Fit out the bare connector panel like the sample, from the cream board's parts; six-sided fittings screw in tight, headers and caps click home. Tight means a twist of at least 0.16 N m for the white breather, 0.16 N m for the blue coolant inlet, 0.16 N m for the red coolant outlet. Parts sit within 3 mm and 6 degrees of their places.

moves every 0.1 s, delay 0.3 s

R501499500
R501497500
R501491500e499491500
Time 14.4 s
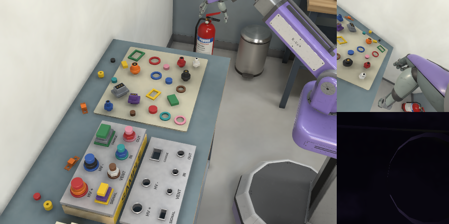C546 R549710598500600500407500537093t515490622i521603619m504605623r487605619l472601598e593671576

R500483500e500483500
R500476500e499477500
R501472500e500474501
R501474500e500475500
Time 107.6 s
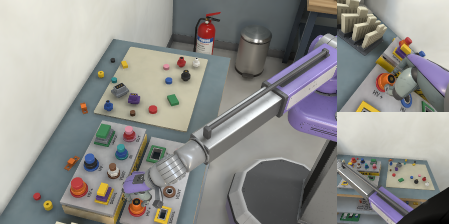C546 R476754396501600500403501524012t516523621i516566623m507532570r492529565l483531557e523702410

Rt499500501m499503510r500500503l500500505
Rt499502500r500501503l500500506
Rt500503500m500501503r500501503l500500505
R501495501m500501503r500501503
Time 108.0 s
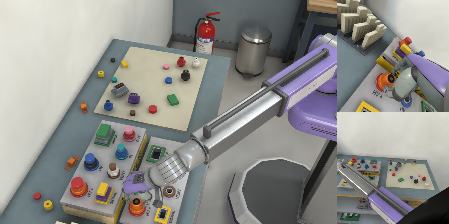C546 R476754396501600500403501524021t515518622i515574623m507532578r492530571l483531563e523702410

R501488501m500501503r500501503
R501476502r499501503l500501502
R500464504t500499500i500501500m500501502l500501502
R497459512t500496500i500503500l500501502
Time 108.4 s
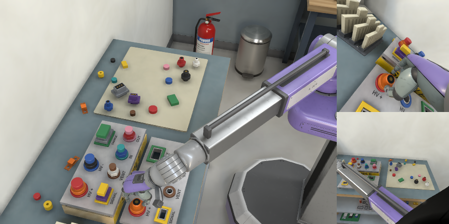C546 R476752396501600500403501524020t515520622i515575623m506535585r492531576l482531568e524701410

R493461524500499500500m500501501
R488468539500497500500i500502500
R484475553500496500500
R482483562500496500500
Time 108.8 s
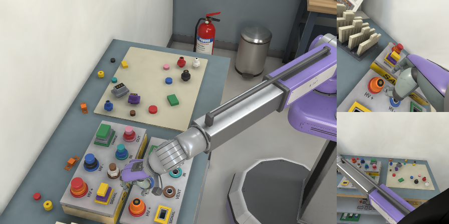C546 R476739400501600500403501524023t515518622i515577623m506536586r491532578l482532570e523691411

R481489565500496501500
R481496565500496501500
R480500565500496500500
R481503564500496500500
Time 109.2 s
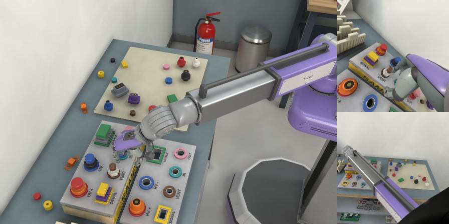C546 R467729425501600500402501518025t515517622i515578623m506536587r491532578l482532570e517681436

R481505566500496501500
R481507565500496501500
R481509565501496500500
R481511563501496500500
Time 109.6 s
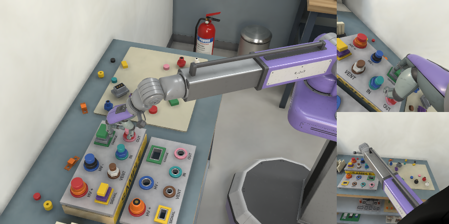C546 R459731452501600500401501512025t515517622i515578623m506536587r491532578l482532570e510682461

R481512564500496501500
R482514563500496501500
R482516563500496501500
R484517557500496501500
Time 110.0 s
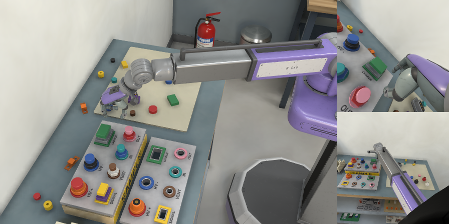C546 R451735475501600500400501506025t515517622i515578623m506536587r491532578l482532570e504685479

R486517551500497500500
R489517541500498500500
R491516532500498501500
R495513521
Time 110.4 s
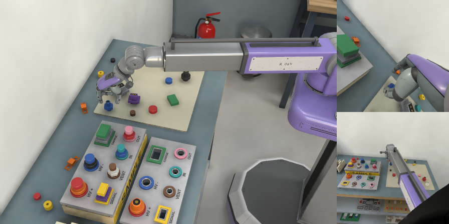C546 R443742500500600500400500500025t515517622i515578623m506536587r491532578l482532570e497692503

R498510512
R500506505
hold
hold
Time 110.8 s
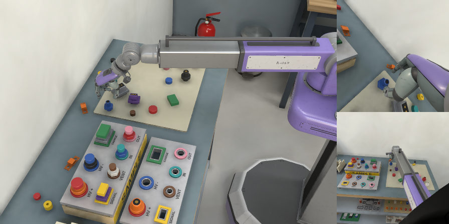C546 R439749512500600500400500498025t515517622i515578623m506536587r491532578l482532570e493698516

hold
hold
hold
R502498499
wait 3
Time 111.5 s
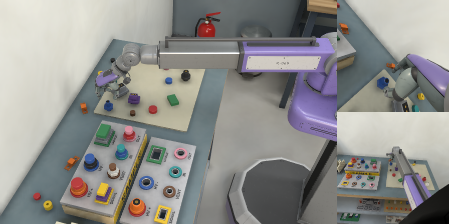C546 R439750512500600500400500498025t515517622i515578623m506536587r491532578l482532570e493699516

R501503501
R501508501
R501513501500499500500
R502516501t500502500i500498500
R502517501500500500500t500506500i500495500
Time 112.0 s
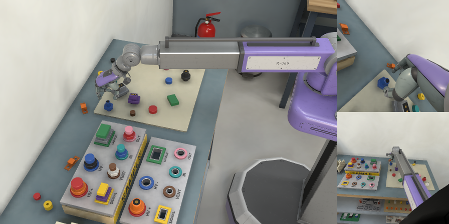C546 R439751512500600500400500498025t515517622i515578623m506536587r491532578l482532570e493700516

R501514501t500505500i500495500
R501510501t500504500i500495500
R501506501t500503500i500495500
R501502500t500503500
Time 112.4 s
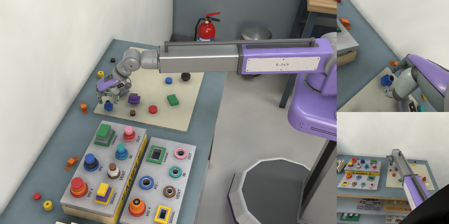C546 R439758512500600500400500497020t515520622i515575623m506536587r491532578l482532570e493707517

R501500500t500504500
Rt500507498i501492499m500499499r500499498l501500500
Rt501515495i502483496m500498496r501499496l501500497
Rt502521493i503476494l502499496
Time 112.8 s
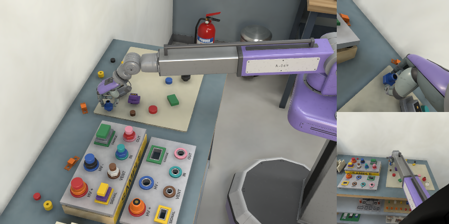C546 R439761512500600500400500497016t515523622i515570623m506536587r491532578l482532570e492709517

Ri503478494m500498496r500499496l502499496
R502494501t502522493i503478495m500498496r500499496l502500496
R502487501m500498496r500499496l501499496
R505479496500499500500m500499496r500499496l501499496
R512471487500496500500m500499496r500499496l500499496
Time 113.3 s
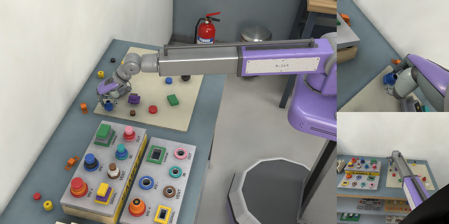C546 R439761512500600500400500497012t515524622i515568623m506534582r492530574l483531565e492709517

R522467475500492500500i504478494m500499496r500499496
R533466463500488500500m500499496r500499496l500500498
R541469454500486500500m500499496r500499496l501501498
R545473449500484500500
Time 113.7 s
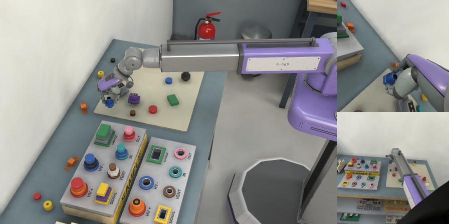C546 R442752508500600500400500494011t515524622i515568623m507533577r492529570l484530560e495702515

R545477448500484500500t503522493m500500497r500500497l500501499
R546481447499484499500
R546484446499483499500
R547488446499483499500m500501498r500501497
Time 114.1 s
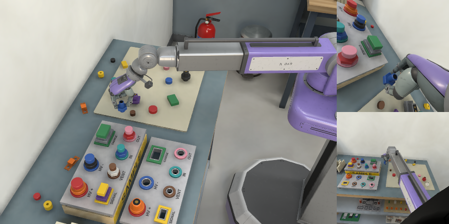C546 R461739487499600501404499471011t515524622i517568623m507532573r492528566l484531557e512690501

R547491445500483500500
R548495444500483499500
R548501444499483499500
R547507445499483499500
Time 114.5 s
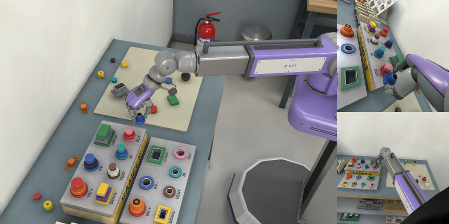C546 R478734467499600501412500452011t515524622i517568623m507532570r492529564l483531557e523686491

R544515449499484499500
R537523457499486499500
R528528468499489500500
R518530480499493500500t504522492
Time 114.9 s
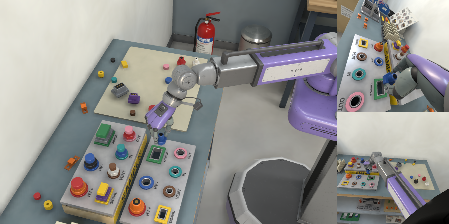C546 R497736444499600501426500432011t515524622i517568623m507533570r492529564l483531556e538687476

R510527489
R504519496
R502510499500499500500
R501503501
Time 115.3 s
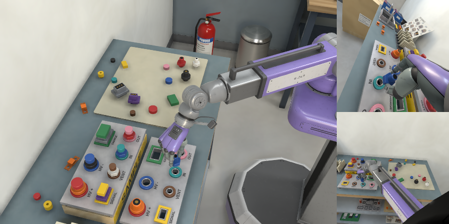C546 R507748432499600500436500423011t516524622i517568623m507533570r492529564l483531556e545696467

hold
hold
hold
hold
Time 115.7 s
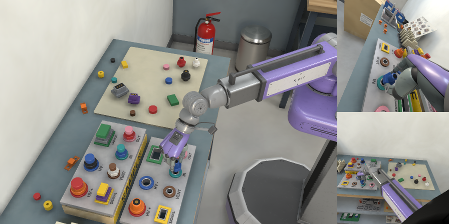C546 R508752431500600500437500422011t517525621i517568623m507533570r492529564l483531556e546700466

hold
R500500501
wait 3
R500500501
R500503501499500501500
R500504501499500502500
R501504501
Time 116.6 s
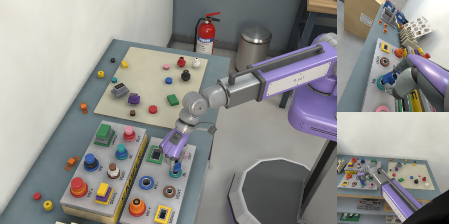C546 R508752431500600500437500422011t517525621i517568623m507533570r492529564l483531556e546701466

R501504501
R501504501
R500504501
R500504501
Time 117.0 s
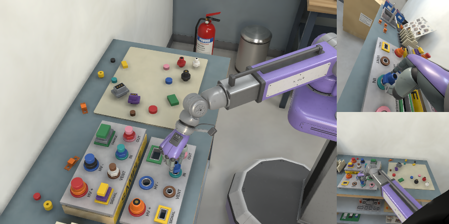C546 R508754431498600500437498422011t517525621i517568623m507533570r492529564l483531556e546703466

R501504501
R501503501
Rt502521494i502477494
hold
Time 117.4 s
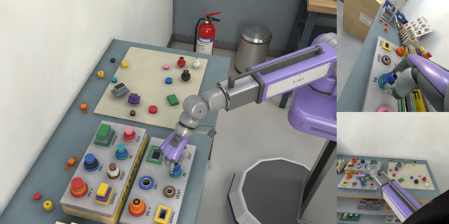C546 R507756431498600500437498422011t517525621i517568623m507533570r492529564l483531556e546704466

hold
hold
R501501501500517500500
R501501502500534500500
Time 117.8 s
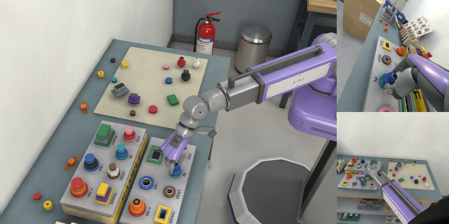C546 R508756431498600499437498422011t517525621i515568623m507533570r492529564l483531556e546705466

R502501502500546500500
R502501501500552500500
R502501501501555501500t501520494
R502501501501556501500
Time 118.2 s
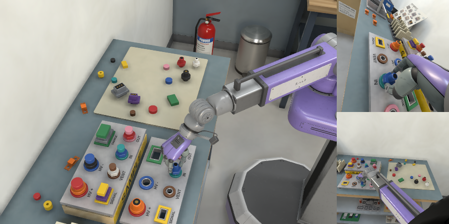C546 R508757432499600500412499453011t517525621i515569623m507533570r492529564l483531556e553705460

R502501501501556501500
R502501502501556500500
R502501501501557500500
R502501501501557500500
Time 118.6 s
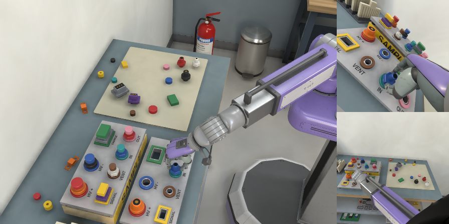C546 R508757432499600501404499529010t517525622i515569623m507533570r492529564l483531556e557705442

R502501501501556500500
R502501500501554500500t500515495i502482496
R501501500501546499500t500505499i501494499r500500499
R501501500501536499500t499500500i500501500r500500501l501500500
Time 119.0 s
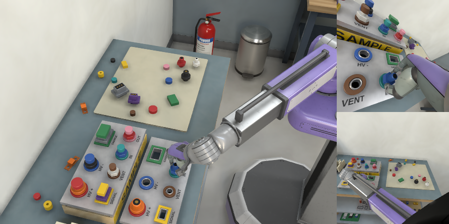C546 R509757432500600501446499584011t517525622i515569623m507533570r492529564l483531556e549705428

R501500501500523499500t500499500r499500500l500500499
R501500501500513499500i500501500r500500499l499500500
Rt501500500r500500499l500500501
R501499501500502500500t501498500i500503500l500500501
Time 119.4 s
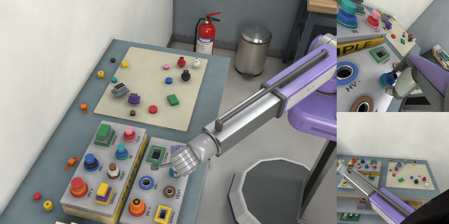C546 R509757431501600502502498600013t516524622i516570623m507533570r492529565l483531556e533705419

R501499501t500494500i499507500m500500504r500500503l501500504
Rt499493500m500501505r500499506l500500505
Rt499496500m500502511r499501509l500500506
Rt499499500i500501500m500501506l500501509
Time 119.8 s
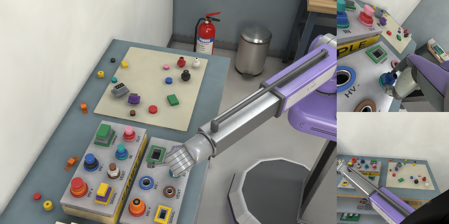C546 R509757431501600502509498600018t517520622i515574623m507533571r492529565l483531557e530706418

R499499501499499501500m500501504r499503507
R498499501498496502500m500501503l500502504
R499499501499482501500r500501503l500501502
R500499501500467500500m500501503l500501502
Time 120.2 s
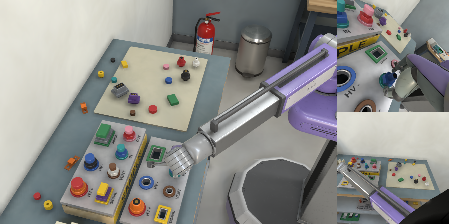C546 R509757431501600501509499600025t516517622i515578623m507534579r491530575l482531566e530706419

R501499501500454500500m499501503l500500503
R501499501500446500500m499501503
R501499501500443501500m500501503
R500499500499442501500m500501503
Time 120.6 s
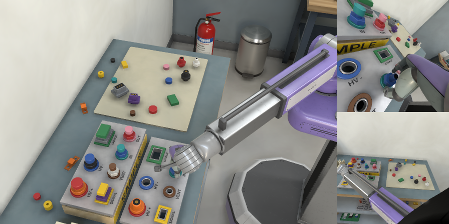C546 R508757431501600500468500595025t516517622i515578623m507535583r491531578l482533569e540705422

R500499500499441501500
R501499501499442501500
R501499501499442501500
R500499501499442501500
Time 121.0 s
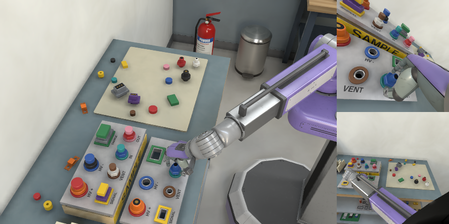C546 R508757431501600500409501541026t516517622i515578623m506536586r491531579l482532570e554705439

R500499501499443501500
R500498501499445500500
R500498501499445500500
R500499501499442500500
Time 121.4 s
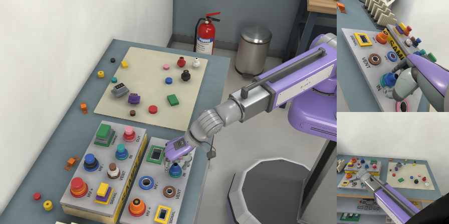C546 R508757431501600501405501470026t516517622i515578623m506536587r491531579l482532570e556705453

R500499500498442500500
R500499500498442499500
R501499500499441499500
R501499500500442499500
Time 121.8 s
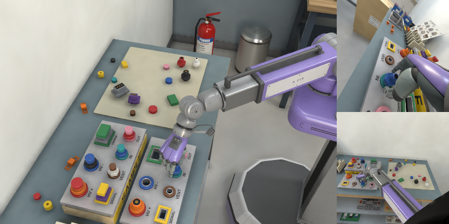C546 R508757431499600502455501410026t516517622i515578623m506536587r491531579l482532570e543705466

R501498501500442499500
R501498501500442498500
R501498501500450498500t500504500i500497500
R500499500500462499500t500507500i500493500
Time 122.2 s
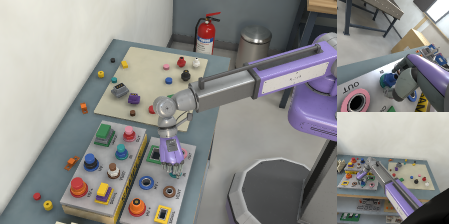C546 R508757431498600501535501406026t516517622i515578623m506536587r491531579l482532570e522705465

R501499501500475499500
R501498500501486499500t500507499i501494499m500500499r500500498
Rt500498500i500497500m500500501r500500499
Rt500502499i500494499m500500499
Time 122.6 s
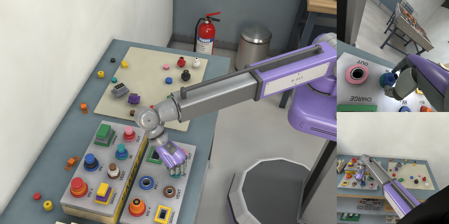C546 R508757431499600499586500449017t516522622i515572623m506536587r491531579l482532570e506705452

R501499501500500500500t500512497i501486498m500499497r500499496l501499498
Rt501520494i503478495m500498496l501499496
R500499501500502500500t501521494i503478494m500498496r500499496l502499496
R500499501500515500500t502521494i504477494m500498496r500499496l502499496
R500499501500532500500i503477494m500498496r500499496l502500496
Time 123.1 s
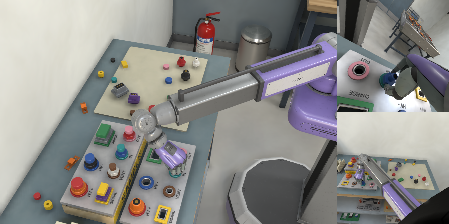C546 R508757431500600500589500453014t516523621i515568623m506536585r492531577l482532569e505705451

R500499501500547501500m500499496r500499496l501499496
R500499501499554501500m500499496r500499496l501499496
R500499501499557501500m501499496r500499496l500500497
R500499501499558500500m501499496r500499496l500500498
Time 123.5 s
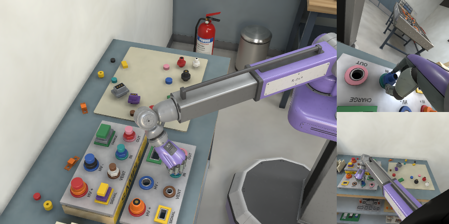C546 R508757431500600501576500436012t515524621i516568623m506533580r492530573l484531564e508705455

R501499502499558501500t503522493m500499496r500499496l500501498
R501499502500559501500m500499496r500500496
R501499502500559501500
R501500501500557501500t503521493m500500497r500500497l500500499
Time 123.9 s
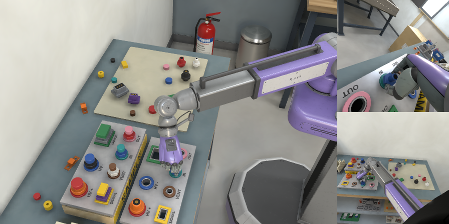C546 R508757431501600501508501400011t515524622i515568623m507532576r492529569l484530559e525705467

R502499501500557502500
R502499501500556502500
R502499501500556501500
R502499501500557501500
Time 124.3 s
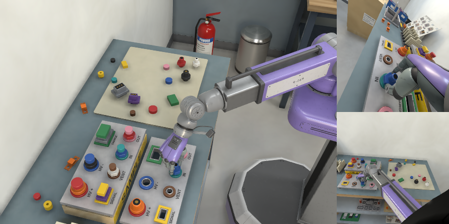C546 R508757431501600501431501427011t515524621i515568623m507532572r492528566l483531557e546705465

R501499500501558501500
R501499500501558501500
R501499500501558500500
R501499500501558500500
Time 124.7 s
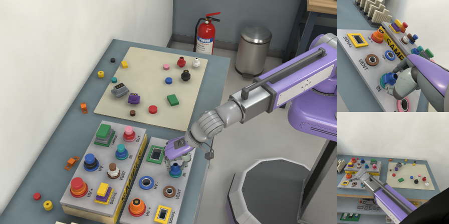C546 R508757431501600499400501500011t515525621i515568623m507532571r492528565l483531556e556705450

R501499500501558500500
R502499500501558500500t503518495i503480495
R501499500501550499500t501507499i501491499
R501499500501540499500t499500500i500501500r500500501
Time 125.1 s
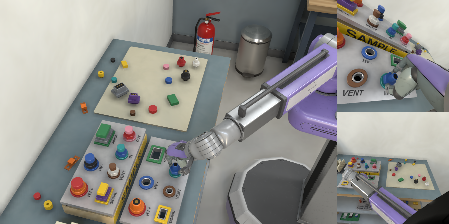C546 R508757432499600499440500580011t515525621i515568623m507532570r492528565l483531556e546705426

R501499500500525499500t500499500r500500501
R501499500500515499500r500500499
Rt501499500i500500499r500500499
Rt501498500i500501500
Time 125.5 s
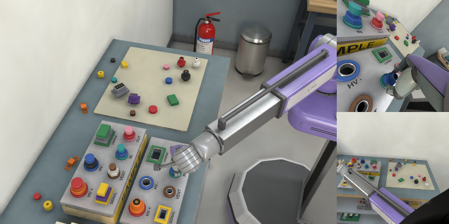C546 R508757431499600500496500600012t514524622i515570623m507532570r492528565l483531556e534705420

Rt500494500i500506500m500500503r500500502l500500502
Rt500494500i500508500m500501506r500500505l500500508
Rt500496500i500505500m500500508r499502509l500500506
Rm499503510l499501509
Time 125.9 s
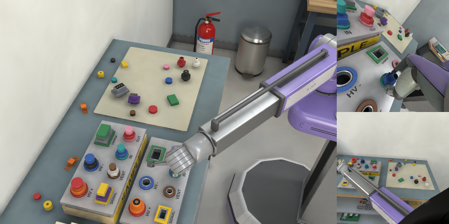C546 R508757431500600500509500600015t515522622i515572623m507532570r492528565l483531556e530705419

Rm499503509
Rr500501503l500501503
R500499501500493500500r500501503l500501502
R500499501500478500500m500501503l500501502
